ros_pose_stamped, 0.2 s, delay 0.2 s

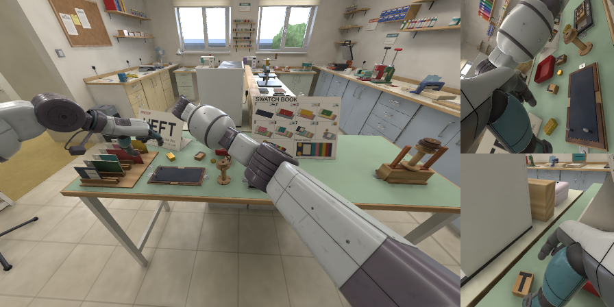R 1052 16 70, 55 9 -83, 16 -99 0, 49, tips 21 10 153, 22 105 155, 9 54 93. L 764 247 148, 42 2 -91, -39 91 -16, 49, tips 21 -10 153, 21 -105 155, 9 -54 93. Camera 238 -11 476, 80 -10 -59, -12 -99 0
right_pose: {position: {x: 1.0519, y: 0.0156, z: 0.0701}, orientation: {x: -0.954, y: -0.078, z: -0.288, w: 0.025}}
right_gripper: {position: 0.0489}
right_thumb: {thumb_x: 0.0210, thumb_y: 0.0104, thumb_z: 0.1532}
right_index: {index_x: 0.0217, index_y: 0.1052, index_z: 0.1548}
right_middle: {middle_x: 0.0088, middle_y: 0.0541, middle_z: 0.0927}
left_pose: {position: {x: 0.7636, y: 0.2473, z: 0.1480}, orientation: {x: -0.212, y: 0.953, z: -0.038, w: 0.210}}
left_gripper: {position: 0.0488}
left_thumb: {thumb_x: 0.0210, thumb_y: -0.0104, thumb_z: 0.1532}
left_index: {index_x: 0.0215, index_y: -0.1050, index_z: 0.1547}
left_middle: {middle_x: 0.0086, middle_y: -0.0541, middle_z: 0.0928}

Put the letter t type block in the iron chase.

right_pose: {position: {x: 1.0561, y: 0.0158, z: 0.0652}, orientation: {x: -0.954, y: -0.079, z: -0.287, w: 0.025}}
right_gripper: {position: 0.0444}
right_thumb: {thumb_x: 0.0210, thumb_y: 0.0144, thumb_z: 0.1532}
right_index: {index_x: 0.0212, index_y: 0.1017, index_z: 0.1548}
right_middle: {middle_x: 0.0088, middle_y: 0.0539, middle_z: 0.0923}
left_pose: {position: {x: 0.7635, y: 0.2473, z: 0.1478}, orientation: {x: -0.216, y: 0.953, z: -0.037, w: 0.211}}
left_gripper: {position: 0.0492}
left_thumb: {thumb_x: 0.0211, thumb_y: -0.0110, thumb_z: 0.1532}
left_index: {index_x: 0.0211, index_y: -0.1050, index_z: 0.1546}
left_middle: {middle_x: 0.0086, middle_y: -0.0543, middle_z: 0.0927}
